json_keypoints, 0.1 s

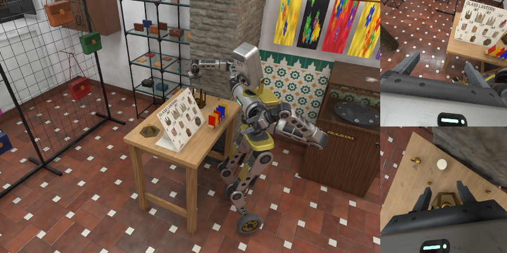R 239 -683 151, -6 -29 -96, -100 -5 8, 62. L 205 335 406, 66 -41 -63, -58 -81 -9, 110. Base. Camera 713 1359 1223, -17 -79 -59, -98 21 -1
{"right": {"points": [246.8, -648.0, 265.6, 280.2, -680.6, 147.6, 198.5, -684.7, 154.2]}, "left": {"points": [125.6, 383.9, 482.1, 166.9, 282.4, 400.8, 242.5, 387.6, 411.9]}, "base": [0.0, 0.0, 0.000]}

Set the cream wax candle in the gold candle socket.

{"right": {"points": [249.7, -659.8, 257.4, 278.5, -701.3, 141.0, 197.2, -692.3, 146.6]}, "left": {"points": [125.7, 383.7, 482.3, 167.0, 282.3, 401.0, 242.6, 387.4, 412.1]}}
